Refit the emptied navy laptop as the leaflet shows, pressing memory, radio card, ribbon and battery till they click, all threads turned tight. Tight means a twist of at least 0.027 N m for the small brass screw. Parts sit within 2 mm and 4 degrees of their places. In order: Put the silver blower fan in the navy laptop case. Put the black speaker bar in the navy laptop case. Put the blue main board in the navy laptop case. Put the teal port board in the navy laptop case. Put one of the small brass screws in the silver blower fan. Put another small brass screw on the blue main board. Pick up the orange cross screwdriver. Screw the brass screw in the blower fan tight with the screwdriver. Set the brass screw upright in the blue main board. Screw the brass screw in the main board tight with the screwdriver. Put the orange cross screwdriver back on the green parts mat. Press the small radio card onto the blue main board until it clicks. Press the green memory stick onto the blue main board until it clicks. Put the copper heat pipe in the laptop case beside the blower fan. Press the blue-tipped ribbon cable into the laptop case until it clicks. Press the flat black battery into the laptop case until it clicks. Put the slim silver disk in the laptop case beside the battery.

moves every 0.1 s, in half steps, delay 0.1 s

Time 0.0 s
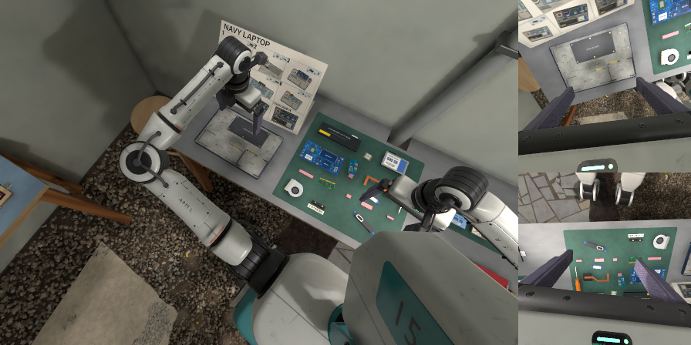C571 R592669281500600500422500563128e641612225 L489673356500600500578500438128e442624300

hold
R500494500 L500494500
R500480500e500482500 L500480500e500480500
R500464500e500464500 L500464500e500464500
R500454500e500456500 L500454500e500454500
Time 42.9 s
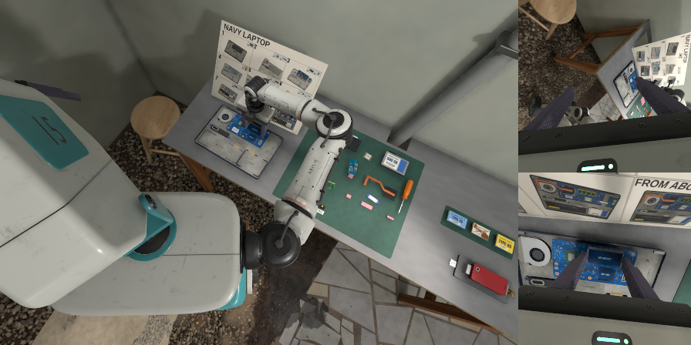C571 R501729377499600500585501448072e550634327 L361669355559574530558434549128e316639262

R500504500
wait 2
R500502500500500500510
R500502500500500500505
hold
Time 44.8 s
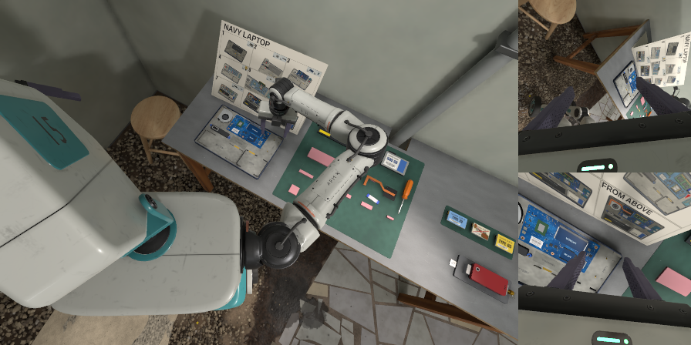C571 R523720369500600501599501490077e569631313 L361669355560574530557434549128e316639262

R598500464500452500500
R600500462500450498500
R600500462498450498500
R598500462498452498500
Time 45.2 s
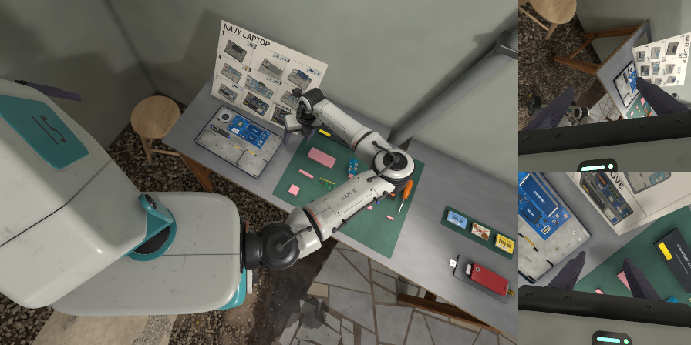C571 R545720361499600501596500527077e581631298 L361669355560574530557434549128e316639262

R598500464500452500500
R600500464500450500500
R600500464500450498500
R598500464500452498500
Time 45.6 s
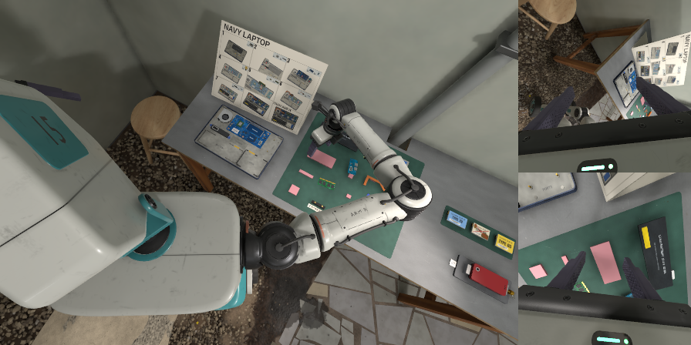C571 R567720353499600500580500560077e587634283 L361669355560574530557434549128e315639262

R596502463498452500500
R594504463498450500500
R580508471500452498500
R557516477500460498500
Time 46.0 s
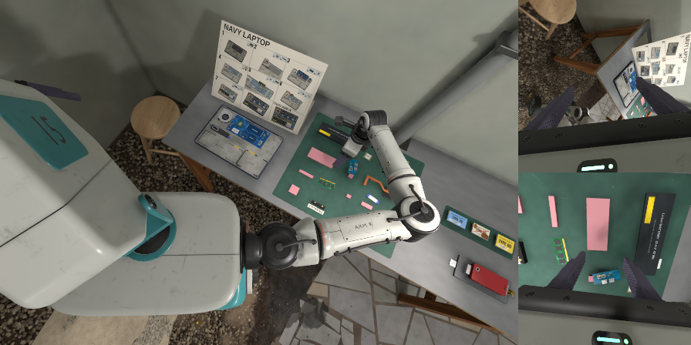C571 R589721345499600500553501585077e590636272 L361669355560574530557434549128e315639262

R535516488500472498500
R514508495
R502502498500496500500
hold
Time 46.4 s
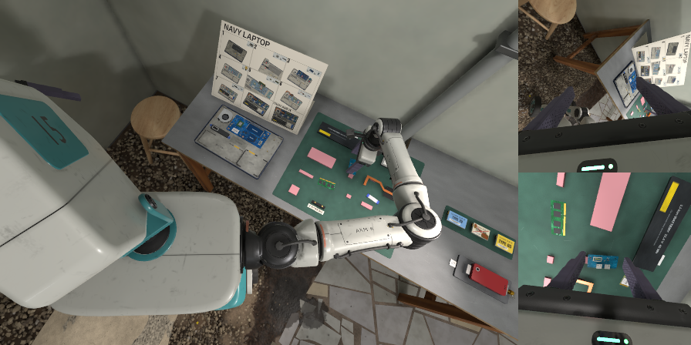C571 R597723341500600500534500594077e590637269 L361669355559574530558434549128e315639262

hold
R520506493500496500503
R541514486500490500500
R541524484500490500500
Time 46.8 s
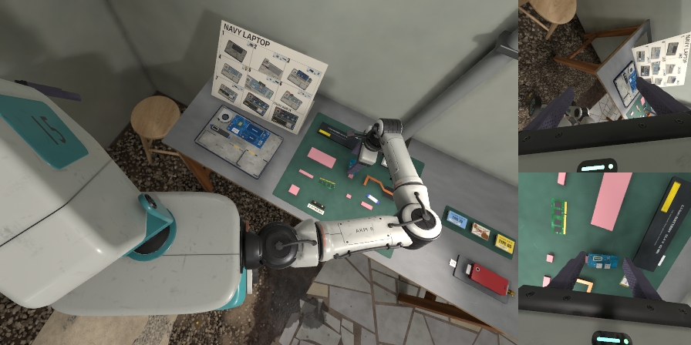C571 R599724341500600500532500595077e590637269 L360669355560574530557434549128e315639262

R529530490500492498500
R514530495
R504524498500498500500
R502518500
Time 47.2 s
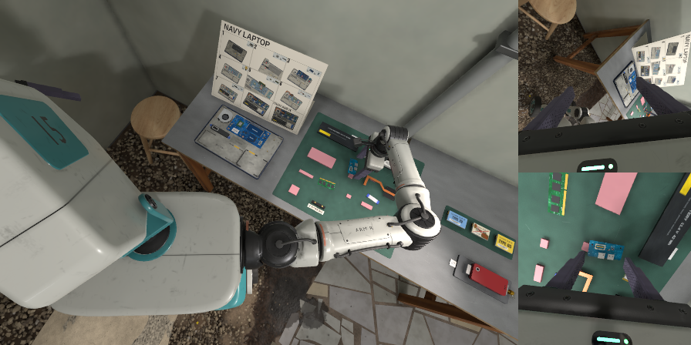C571 R605730338500600500526500596080e590637269 L361669355560574530558434549128e316639262

R502514500
R502514500500500500482
hold
hold
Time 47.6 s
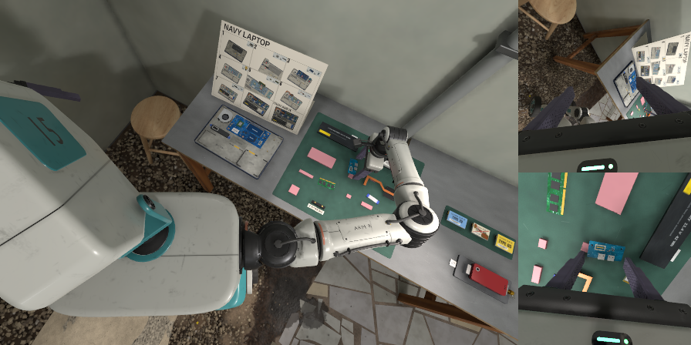C571 R605731338499600499526501597081e590637271 L360669355560574530557434549128e315639262

hold
hold
hold
hold
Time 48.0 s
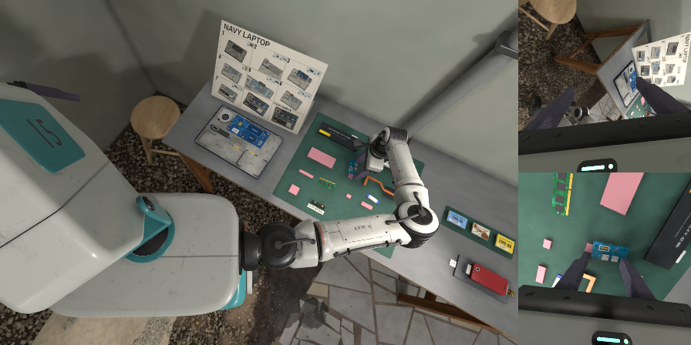C571 R605731336498600497526503597064e590637271 L360669354560574530557434549128e315639262

hold
R505512514508502496519
hold
hold
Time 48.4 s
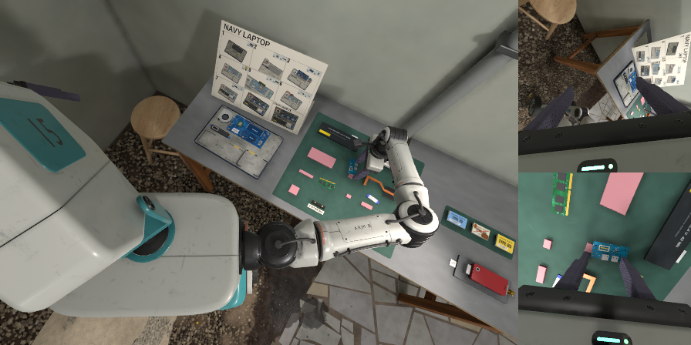C571 R605731336498600497526504596064e590637271 L360669354560574530557434549128e315639262

hold
hold
hold
R500510498
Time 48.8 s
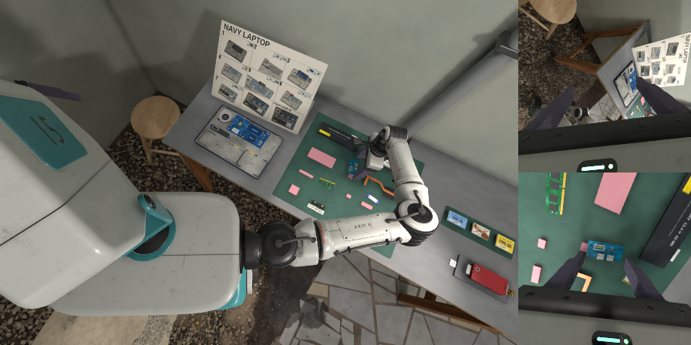C571 R605731339499600499526501596083e590637271 L360669355560574530557434549128e316639262

R500502498502500498500
R500490498
R498470498
R492452504502500498493
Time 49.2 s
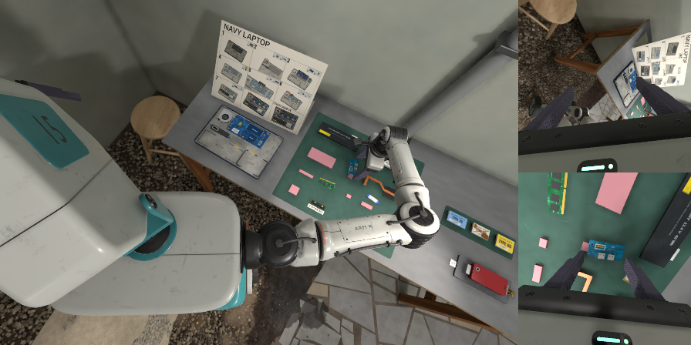C571 R605729338500600499526501597083e590637270 L361669355559575530558434549128e315639262

R478454507
R463468510500500500500
R463494510
R473514508
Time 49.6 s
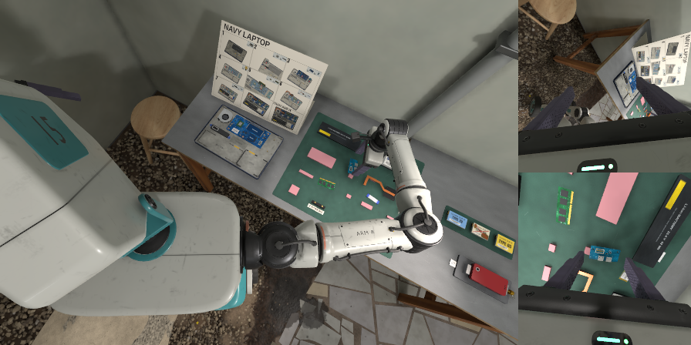C571 R599721340501600500526500597076e591637267 L361669355560574530558434549128e315639262

R486516503
hold
hold
hold
hold
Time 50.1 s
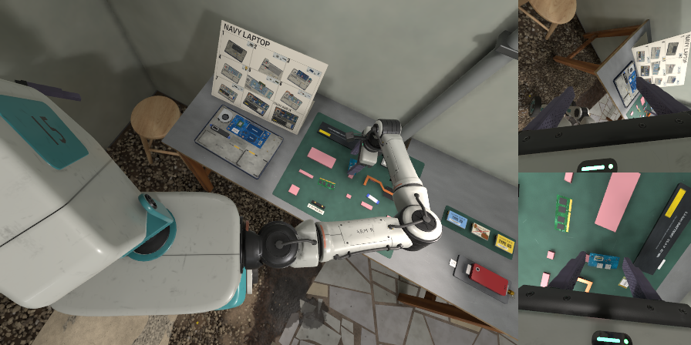C571 R597723340500600500526500597076e591637268 L361669355560574530558434549128e315639262

hold
R522506495500500500504
R543514490
R541526490500502502500
R528532494
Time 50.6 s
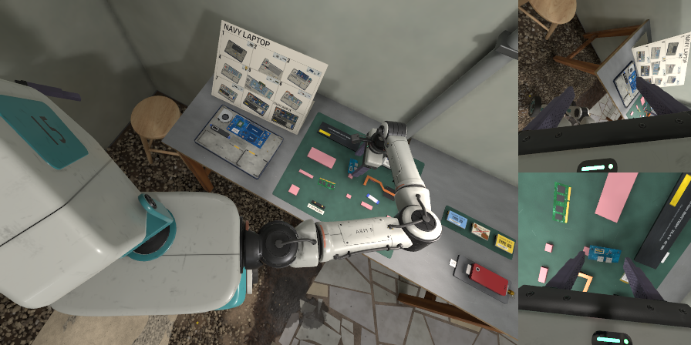C571 R603725339500600500526500596080e591637268 L361669355560574530558434549128e315639262

R514530497
R504524498
R500518500
R500514500
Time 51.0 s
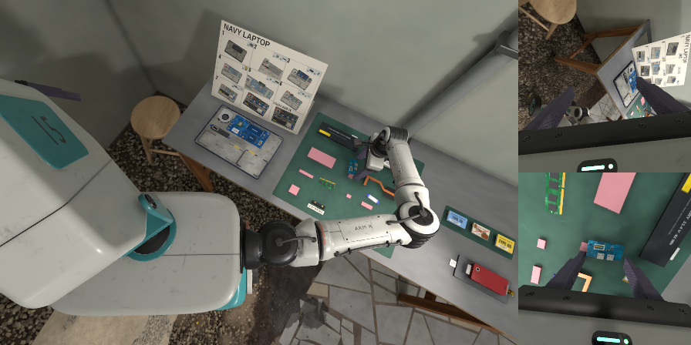C571 R606731339499600500527500596080e590637270 L360669355560574530557434549128e316639262

R500514500500500500482
hold
hold
hold
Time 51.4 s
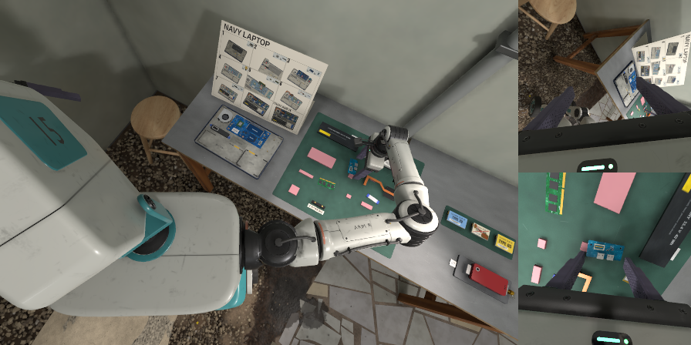C571 R606731339499600499527502596081e590637271 L360669355560574530557434549128e316639262

hold
hold
hold
hold
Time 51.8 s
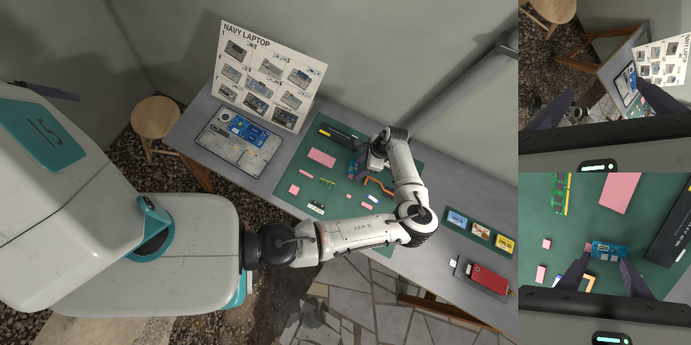C571 R605731337498600497527504596064e590638271 L360669354560574530557434549128e315639262

hold
R503494514506510496500
R503478514506524496480
R500476504500544498500
R496482500498558498500
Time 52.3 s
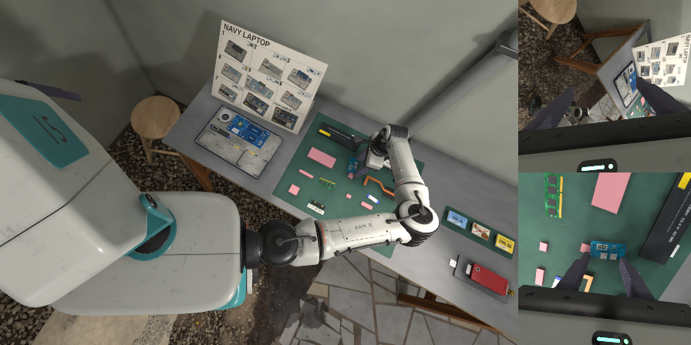C571 R605729339499600498535502594062e590637270 L361669355559575530558434549128e316639262

R494490504496564498500
R494494504494566500500
R494496502494568500500
R492498502494568498500
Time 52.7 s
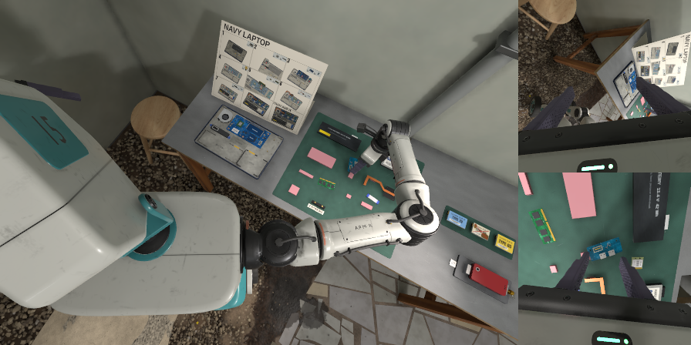C571 R604726339498600496574504568062e590637272 L361669355559574530558434549128e315639262

R492498504494566498500
R492500504492566498500
R494500502492566496500
R494500502494566496500
